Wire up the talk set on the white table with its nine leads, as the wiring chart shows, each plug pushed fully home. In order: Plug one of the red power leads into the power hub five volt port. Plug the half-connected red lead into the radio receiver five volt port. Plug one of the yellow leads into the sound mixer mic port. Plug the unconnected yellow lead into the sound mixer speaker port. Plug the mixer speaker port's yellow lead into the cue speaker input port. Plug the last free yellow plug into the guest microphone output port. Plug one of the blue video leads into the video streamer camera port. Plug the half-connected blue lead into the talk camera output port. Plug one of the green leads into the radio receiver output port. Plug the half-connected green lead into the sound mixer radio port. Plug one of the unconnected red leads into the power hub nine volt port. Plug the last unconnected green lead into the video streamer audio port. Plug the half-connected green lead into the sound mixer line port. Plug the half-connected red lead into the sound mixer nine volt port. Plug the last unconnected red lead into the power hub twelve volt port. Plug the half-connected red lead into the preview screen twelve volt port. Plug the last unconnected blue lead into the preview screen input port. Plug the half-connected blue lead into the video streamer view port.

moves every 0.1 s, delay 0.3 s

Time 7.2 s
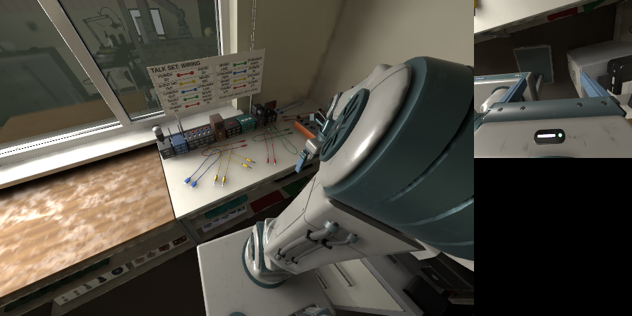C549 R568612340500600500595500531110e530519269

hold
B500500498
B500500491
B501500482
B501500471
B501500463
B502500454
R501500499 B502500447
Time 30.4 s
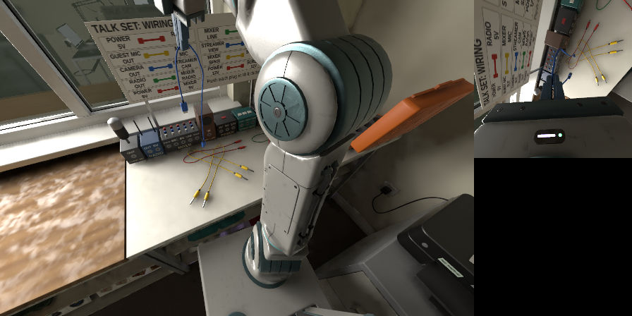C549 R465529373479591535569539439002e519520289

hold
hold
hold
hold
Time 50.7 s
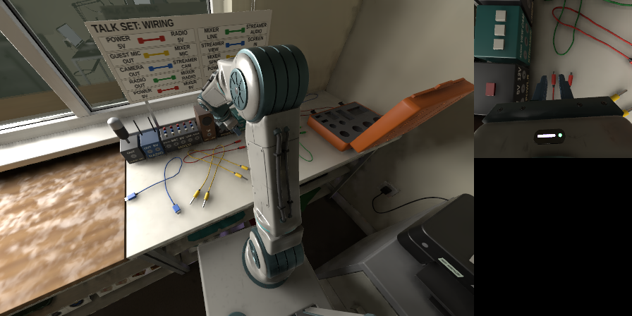C549 R501619397542587526552500415023e511527313

R500525499
R499520499500500500500
R501515500
R500508500
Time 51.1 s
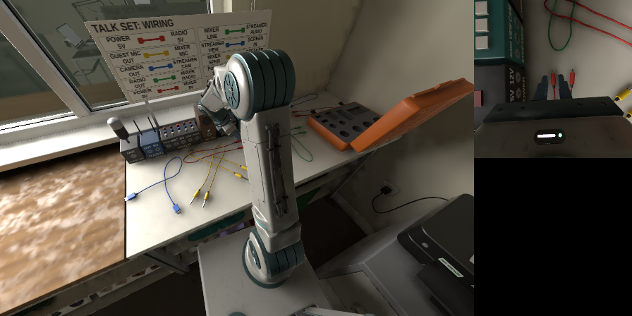C549 R501627397545586522544500410020e508530318

hold
hold
hold
R500500500500500500480
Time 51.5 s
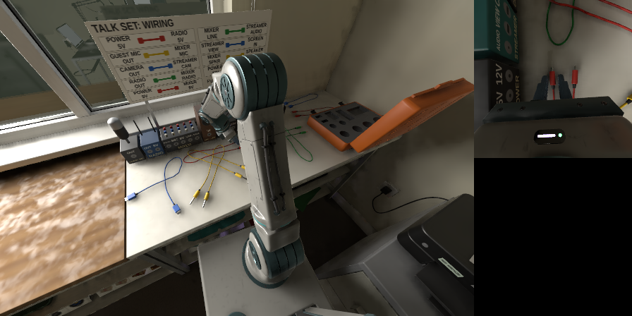C549 R501634397545586522544500410020e506532321

hold
hold
hold
hold
hold
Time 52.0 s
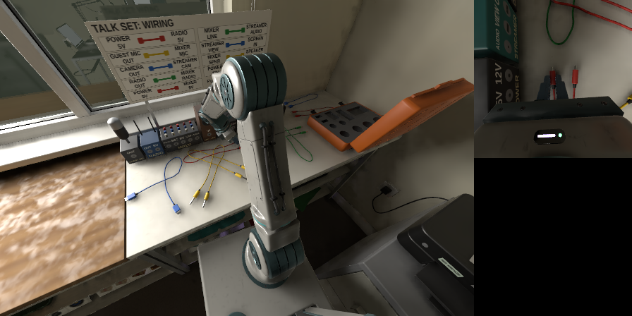C549 R501634397545586522544500410010e506532321

R501494500
R501482501
R500468501500498500500
R498457501500493500500
R497461502500486500500
R495478503500477500500
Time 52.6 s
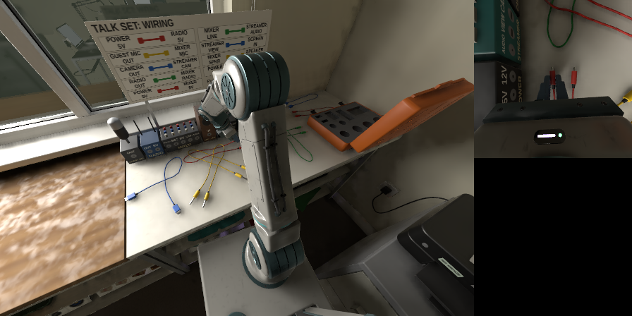C549 R501629397545586522544500410010e507531319

R494495503500472500500
R494501503500470500500
R494502503500469501500
R493502504500469500500
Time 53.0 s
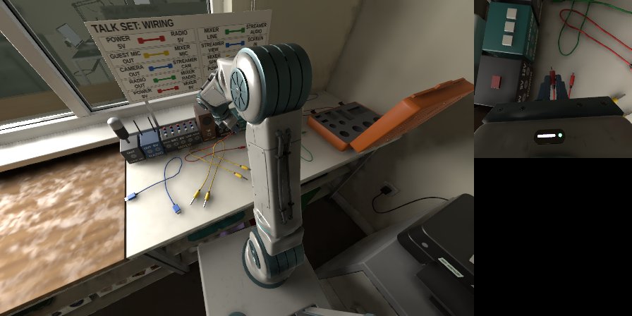C549 R499617398539586532564500423010e511526311

R493501503500469500500
R493501503500470501500
R494501503500470501500
R494501504500469500500
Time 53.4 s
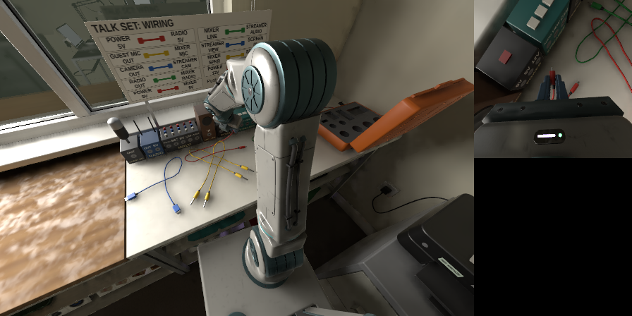C549 R497618399522586546591500458010e515523304

R494501504500469500500
R494501504500469500500
R495503504500472500500e520502508
R495507504500476500500
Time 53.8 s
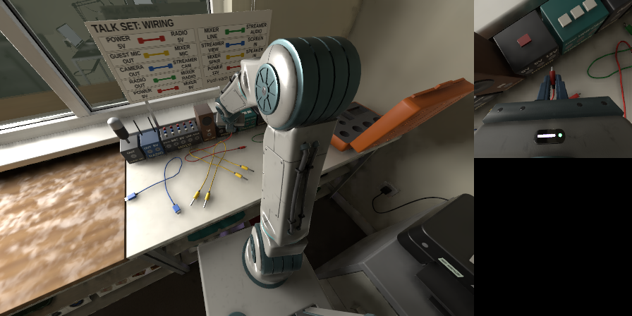C549 R494618401500587550600500500010e520522301

R496512505500482500500
R495517504500490500500
R497516503500496500500
R498509501
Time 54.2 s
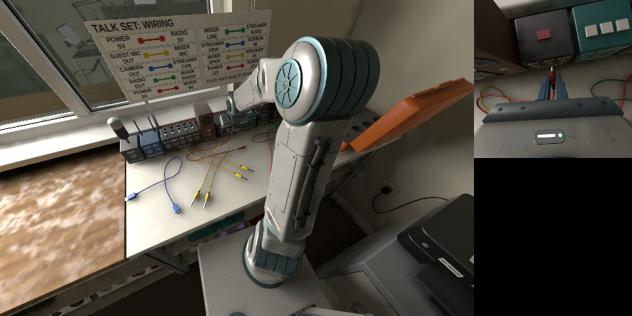C549 R492620402482587547593500536010e527523304

hold
hold
hold
hold
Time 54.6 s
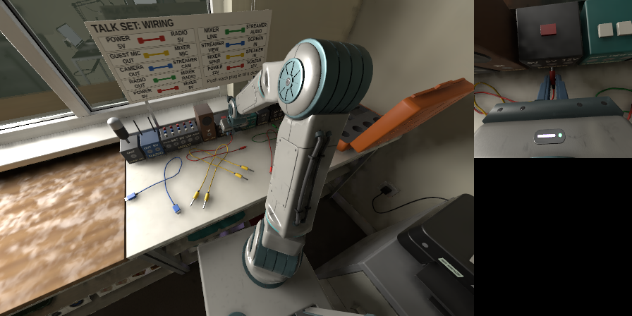C549 R491625403479587546591500542010e529525309

hold
R500500501
R500501504501500500500
R499501506
R498500506
R497500505
R498500506
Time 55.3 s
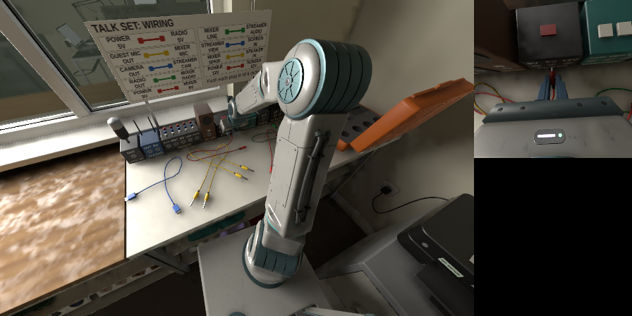C549 R491625404479586546591500541010e529525310

R497500507
R497500508
R496500509501500501500
R497500509
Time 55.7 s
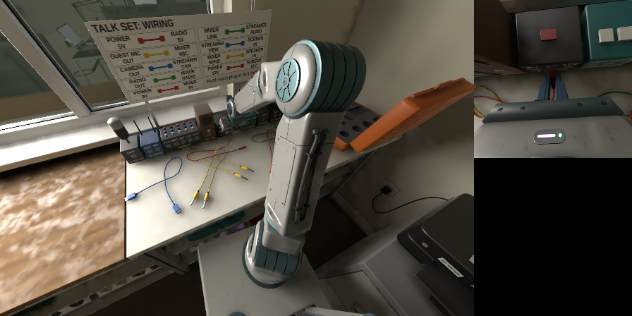C549 R490626406479587546591500541010e529526312

hold
R500501501500500500500
R500500501501500500500
hold
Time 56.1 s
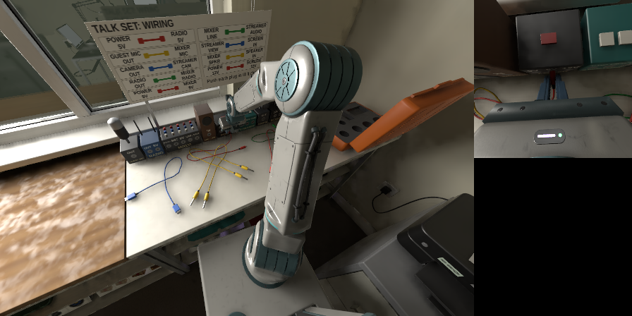C549 R489626407479587545591500542010e529526314

hold
hold
hold
R500500500500500500500
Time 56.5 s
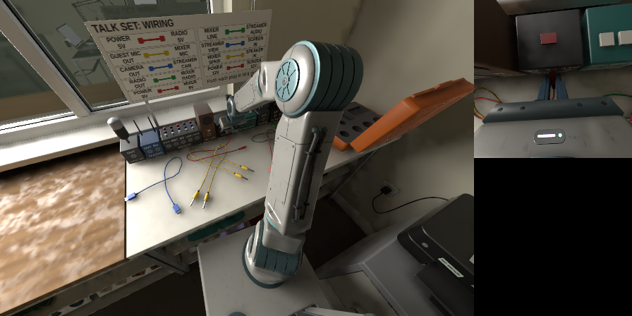C549 R489625407479587545591500542010e529526313

hold
hold
hold
R500500500500500500514
R500500500500500500507
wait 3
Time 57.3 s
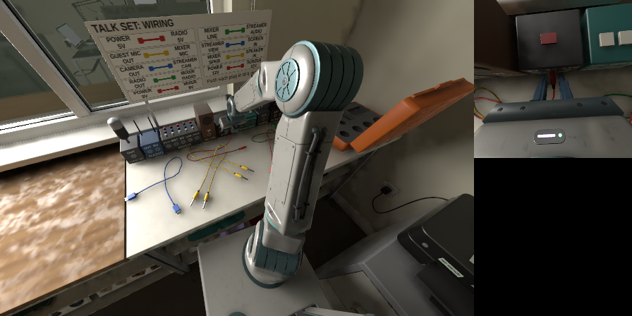C549 R489625407479587545591500542024e529526313

R502492496501500501500
R505482491502501501500
R509478487502508500500
R510482485500518500500
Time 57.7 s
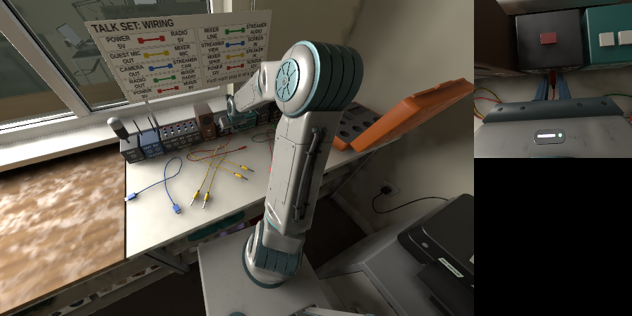C549 R489625407479587545591500542017e529526313

R510490485499525501500
R511496487500529501500
R511501489500530500500
R510502490500531500500
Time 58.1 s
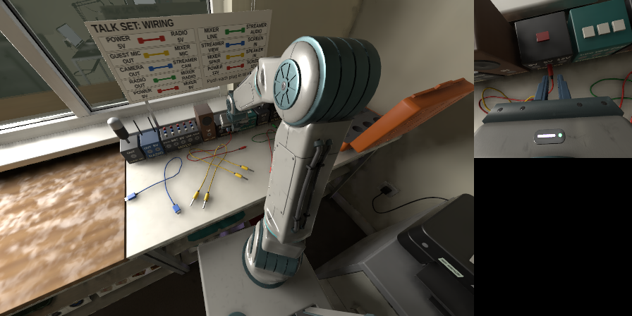C549 R493618401486586549596500526017e526522303

R511502489500531500500
R511502489500531500500
R510502489500531500500
R510502490500531500500
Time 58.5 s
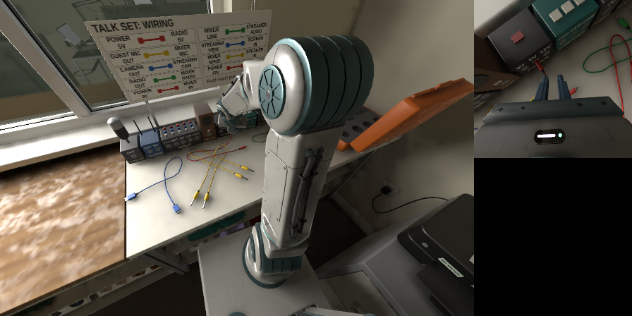C549 R497618397507586551599501484017e520521298

R510502490500531501500
R511501490500531501500
R511501489499531500500
R510501490499530500500e497505515
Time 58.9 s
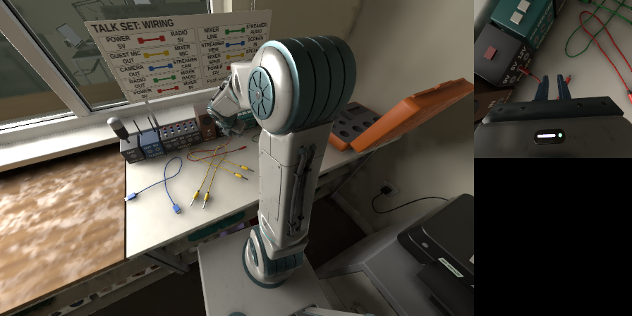C549 R501619392527586543583502444017e517522299

R508501491500524500500
R507501494500518500500
R503501496500510500500
hold
